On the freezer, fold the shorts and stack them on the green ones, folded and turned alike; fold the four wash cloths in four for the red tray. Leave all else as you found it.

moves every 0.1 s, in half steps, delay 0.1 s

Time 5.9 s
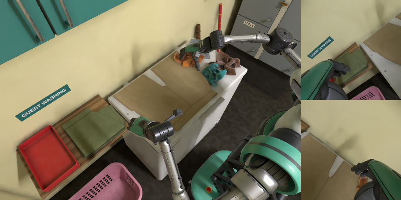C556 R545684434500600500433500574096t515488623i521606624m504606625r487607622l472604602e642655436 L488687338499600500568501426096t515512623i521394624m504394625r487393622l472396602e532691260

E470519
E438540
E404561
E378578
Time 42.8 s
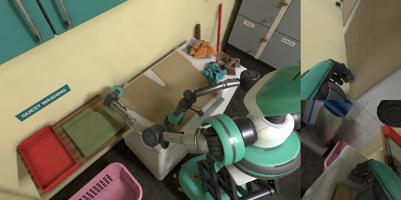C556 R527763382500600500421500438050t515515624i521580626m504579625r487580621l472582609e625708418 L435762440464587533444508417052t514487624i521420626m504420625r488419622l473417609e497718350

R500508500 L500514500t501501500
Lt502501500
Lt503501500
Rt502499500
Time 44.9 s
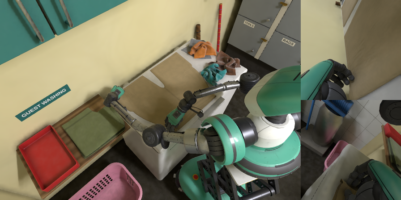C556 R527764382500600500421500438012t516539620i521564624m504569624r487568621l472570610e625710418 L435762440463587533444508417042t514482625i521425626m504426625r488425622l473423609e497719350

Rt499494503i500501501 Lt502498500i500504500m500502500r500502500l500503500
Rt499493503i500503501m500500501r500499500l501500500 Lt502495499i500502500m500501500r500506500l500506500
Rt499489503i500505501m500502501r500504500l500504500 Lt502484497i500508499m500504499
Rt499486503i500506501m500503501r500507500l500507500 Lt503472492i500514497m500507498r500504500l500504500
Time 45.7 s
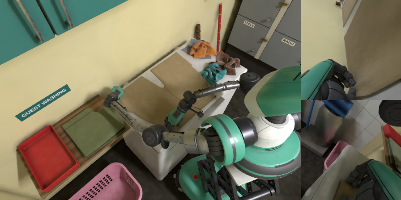C556 R527763382500600500421500438031t515525624i521571625m504571625r487572621l472574610e625709418 L435762439464587533444508417023t515469623i521433624m504430625r488429622l473427609e497718350

Rt500490501 Lt500515502i501489502
Lt501510501m500499500
Rt500499501i500498500m500498500r500498500l500498500 Lt502501500i501500500m500502500r500502500l500502500
Rt501506499i500497499r500494500l500494500 Lt502489499i500507499r500506500l500506500
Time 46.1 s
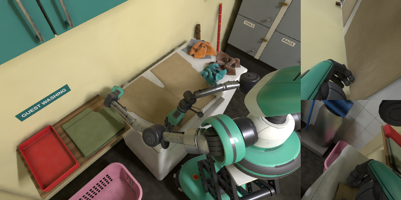C556 R527763382500600500421500438035t515521624i521571625m504571625r487572621l472574610e625709418 L435762440463587533444508417040t513481624i521425626m504429625r488428622l472426609e497718350

Rt502521495i500490498m500495498 Lt503477495i500514497m500505499
Rt503533489i499484496m500492497r500496500 Lt504466489i499519495m500507497
Rt503531489i499485496m500491497r500497500l500498500 Lt504470488i499518495m500508497r500502500l500502500
Rt502518493i500489497m500492499r500496500l500496500 Lt502484494r500503500l500503500
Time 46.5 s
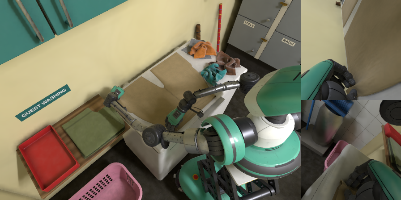C556 R527764382500600500421500438002t516545618i520560623m504564623r487566621l472568610e625710418 L435763440464587533444508417001t516453617i520439623m504436623r488434622l472432609e497719350

Rt501508498i500492498m500495500r500495500l500495500 Lt501497500i500506499m500502500r500504500l500504500
Rt501506498m500495500r500495500l501495500 Lm500502501r500504500l500504500
Rt500503500i500493499r500495500l501496500 Lt500501501i500506499r500504500l500504500
Rt500502500l500496500 Lt501496499i500508498m500504499
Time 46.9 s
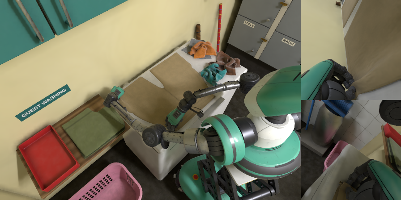C556 R527763382500600500421500438001t516544620i521560624m504561624r487560621l473562610e625710418 L435762440464587533444508417001t516454619i520439624m504437624r488439622l472437609e497718350

Rt500500501i500495499r500497500 Lt501497499m500503499r500502500l500502500
Rt501509497i499491497m500495499l500498500 Lt502488495i500512496m500506498l500502500
Rt501511496i499490497m500495499r500498500 Lt502484492i500515495m500507498r500501500
Rt502519491i499485494m500493497l500499500 Lt502483492r500501500
Rt503521490i500484494m501492497r500498500l500498500 Lt502482491i500516494m500507497r500502500l500501500
Rt503521489i500483493m501491496 Li499517494r500502500l500502500
Rt503521489m501491497r500498500 Lt502482491m501508498r500502500
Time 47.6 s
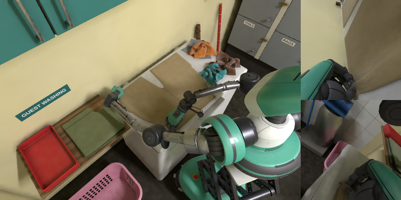C556 R527763382500600500421500438000t517545621i521559625m504559624r487556622l472557610e625709418 L435762440464587533444508417000t516453619i521439625m503440624r488443622l472441609e497718350

Rt503522489i499482493r500498500l500498500 Lt502481490
Li500518493m501508497r500502500l500501500
Rm500491496r500498500 Lt503480490i500519493l500502500
Rt502523488i498481493m500490496
Rl500499500 Lm500508497
Rr501498500 Lt502479489m500509496r500501500
Rt503524488i500480492m500490496l500499500 Li499520492l500501500
L500506500
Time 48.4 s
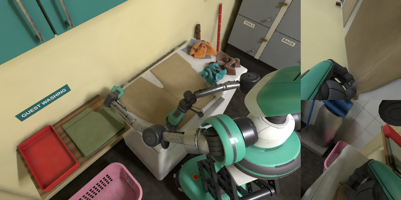C556 R527763382500600500421500438000t516544621i520559625m504557625r487553622l472555610e625709418 L435762440464587533444508417000t517453620i521439625m504441625r488445622l472443609e497718350

R500500503t503525487l500499500 L501498501497500500500r500501500
R502492504m501490496r500498499l500498500 L502488504496498502500
R503486503 L503480506494498503500m501509496
R504482501t502524487 L504476504494498503500t501485493i499517494m501507497
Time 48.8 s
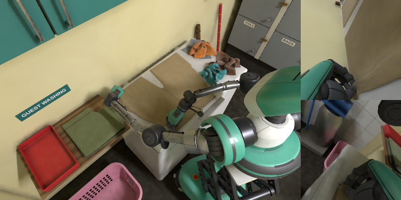C556 R527762383500600500421500438000t518545621i524558626m504555625r488552622l472553610e626709419 L435761440463588531445506417000t517453620i521439625m504441625r488446622l472444609e497718349

R504480501i495480492 L507474504496498504500t500493497i499513496m501505498
R504480501 L506474505497496503500t500495499i499511497m500504499
R504480501t502524487i497480491m500491496r500498500 L504476504496496502500l500501500
R501482501t504524487i500479491 L503478503496498502500t500494498r500501500
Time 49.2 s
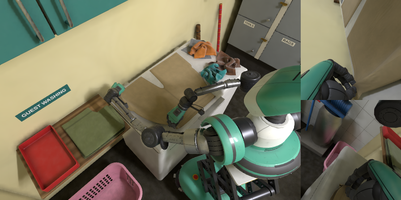C556 R528758383500600500421500438000t515546621i519558626m504554625r488552622l472552610e626707420 L436755441460588527447502415000t517454621i521440626m504442625r488446622l472444609e496717348

R501490501m501491496l500499500 L503484503t500493497i500511496m500504498
Ri499479491 L501494501499500501500
Rt504524487 Lt500492497
Ri502478491
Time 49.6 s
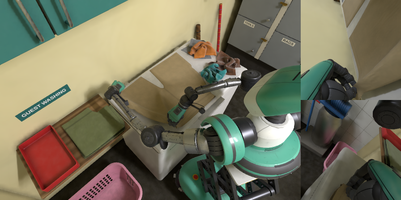C556 R528756383500600500421500438000t516546621i519558626m504554625r488550622l472552610e627707420 L436753441459588525447500415000t517455622i522441626m504443624r488447622l472445609e496717349

hold
Rt503525487
Rr500499500
hold
Ri503477490m501491495r500498500l501499500
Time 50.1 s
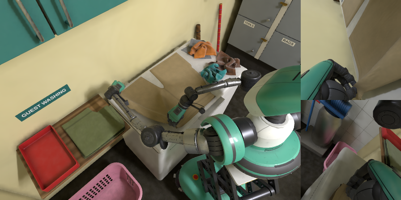C556 R528756383500600500421500438000t515547621i517559626m503554625r488550622l472552610e627707420 L436753441459588525447500415000t517455622i522441626m504444624r488447622l472445609e496717349

R503492500t504525486 L503488503
R506484503500502500500 L509468508500498500500
R507478507 L515456511
R509478508 L516454512500496500500
R510478507499502501500 L518454513
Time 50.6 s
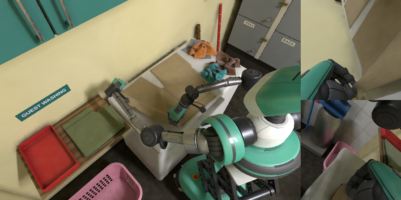C556 R529753384500600500421500439000t515547621i517559626m503553625r488549622l473551610e628705421 L438746443459588525448500414000t517455622i522441626m504444624r488447622l472445609e495715348

R509480505 L521454516
R509482505 L521456516500498500500
R510482507 L522458517
R510482507 L524458519501498501500
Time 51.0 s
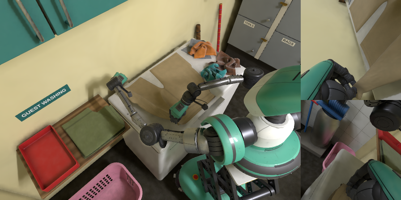C556 R531749385499600499420499440000t515547621i517559626m503553625r488549622l473551610e630704422 L442738446458588524450500414000t517455622i522441626m504445624r488447622l472445609e495714349

R510484504 L524460519
R510484504e508484510 L526460519500498500500
R510486504e508476510 L528460520
R510486504e508476510 L531460523
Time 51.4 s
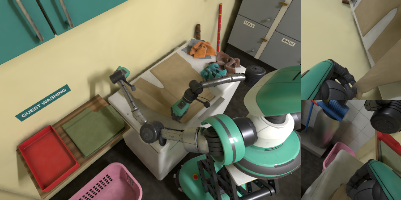C556 R533746387499600500420499439000t515547621i517559626m503553625r488549622l473551610e632701425 L448729450457587523451500413000t517455622i522441626m504445624r488447622l472445609e495712353

R512486505e510480509 L531460523501498499500
R512488505e509484508 L534462522
R510488504 L537462525500498500500
R510488504 L538462526
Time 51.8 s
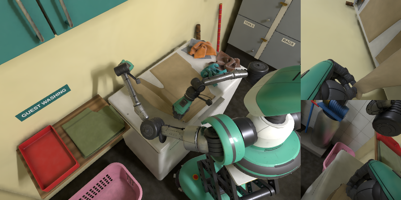C556 R535743388499600500420499439000t515547621i517559626m503553625r488549622l473551610e634697426 L455720455458588523452500412000t517455622i522441626m504445624r488447622l472445609e496709357

R512488505 L538464526
R512490505 L540464528
R510492504 L541464529500498500500
R509494502 L532474521
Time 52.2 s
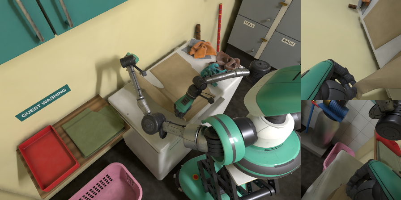C556 R538741389499600500420499439000t515547621i517559626m503553625r488548622l473551610e636697427 L463713461457587523453500412000t517455622i522441626m504445624r488447622l472445609e498707363

L515488508
hold
hold
hold
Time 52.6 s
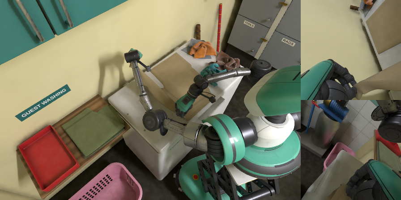C556 R538740389499600500420499439000t515547621i517559626m503553625r488548622l473551610e637697428 L466710463457588522454500411000t517455622i522441626m504445624r488447622l472445609e499706364

hold
hold
hold
hold
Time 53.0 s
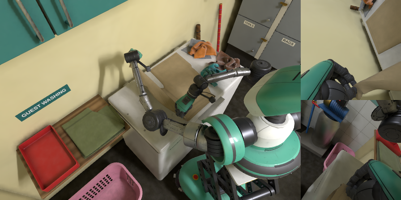C556 R538740389499600500420499439000t515547621i517559626m503553625r488548622l473551610e637697428 L466710463457588522454500411000t517455622i522441626m504445624r488447622l472445609e499706364

hold
B501498500
B505490500
B512478500
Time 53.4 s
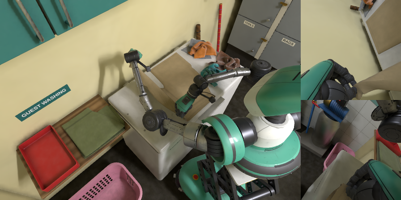C556 R539740389500600500420500439000t515547621i517559626m503553625r488548622l473551610e638697429 L466710463457588523454500411000t517455622i522441626m504445624r488447622l472445609e500706365

B518467500
B523458499
B527450499
B530446500
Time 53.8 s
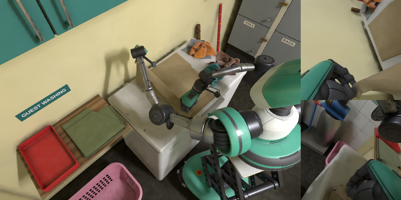C556 R551740402500600500420500440000t515547621i517559626m503553625r488548622l473551610e652696443 L478711476457588523453500412000t517455622i522441626m504445624r488447622l472445609e513706379

B530445500
B529446500
B527450500
B524456500
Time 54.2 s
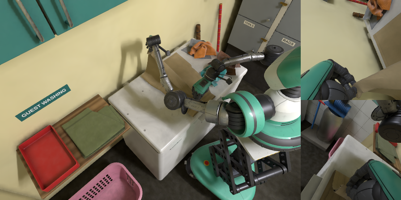C556 R570740422499600499420499440000t515547621i517559626m503553625r488548622l473551610e670697462 L497711496457588522453500412000t517455622i522441626m504445624r488447622l472445609e532706398

B519465499
B513476500
B507488500
hold
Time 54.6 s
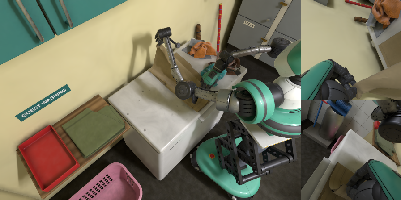C556 R581740434499600499420499440000t515547621i517559626m503553625r488548622l473551610e679697471 L509710508457587522453499412000t517455622i522441626m504445624r488447622l472445609e541706408

hold
hold
hold
hold
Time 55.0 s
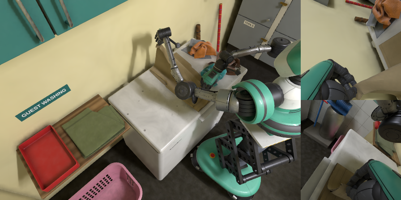C556 R580740432500600500420499440000t515547621i517559626m503553625r488548622l473551610e679697471 L507710506457588523453500412000t517455622i522441626m504445624r488447622l472445609e540706407

L503498503
hold
hold
hold
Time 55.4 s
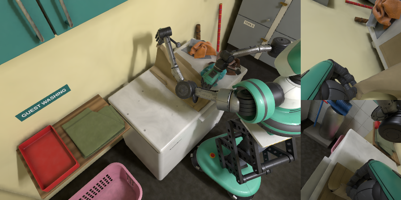C556 R580740433499600500420499440000t515547621i517559626m503553625r488548622l473551610e679697471 L508710507457588523453500412000t517455622i522441626m504445624r488447622l472445609e541706408

hold
hold
hold
hold
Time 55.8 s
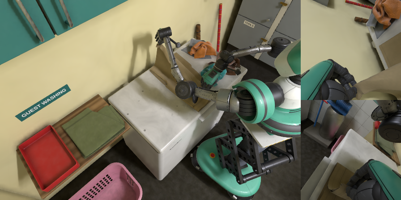C556 R580740433500600500420499440000t515547621i517559626m503553625r488548622l473551610e679697471 L508710507457588523453500412000t517455622i522441626m504445624r488447622l472445609e541706408

hold
hold
R489484488497500503500 L489484488
R479468476496500504500 L477468474
R472462469496500507500e477476493 L471462466t500491496i498511496
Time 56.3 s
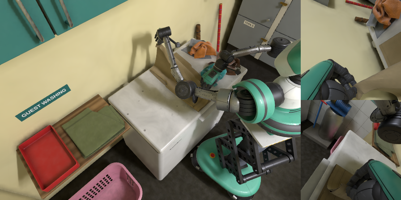C556 R578737431498600498420497440000t515547621i517559626m503553625r488548622l473551610e677696470 L506707505457587523453500412000t517455622i522441626m504445624r488447622l472445609e540705407

R470466468496500507500e478468494 L470464465t500492497
R470470468496500507500e477474493 L470468468
R470474468493500507500e475476491 L469474469i500511497
R469476469493500507500e477474490 L467474468
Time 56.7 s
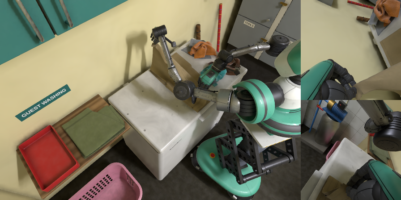C556 R571731423493600494421491440000t515547621i517559626m503553625r488548622l473551610e672690469 L499701497457587523453500412000t516455622i521441626m504445624r488447622l472445609e537702404

R467478468495500509500e477482487 L466476466l500501500
R466480466495500509500 L466480464m500502500r500501500
R464484465493500510500 L464482462
R464486465493500510500 L461486462
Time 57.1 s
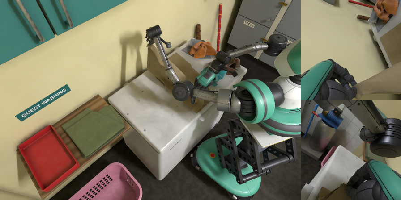C556 R563727416487599490422483440000t515547621i517559626m503553625r488548622l473551610e666688465 L492697490457588523453500412000t516455622i522441626m504446624r488448622l472446609e535699400

R463486464492500509500 L461486465t500491496i499511496
R460488464492500509500 L461488462r500501500l500501500
R464492465495500509500 L463492464
R478496477497502506500 L476494476
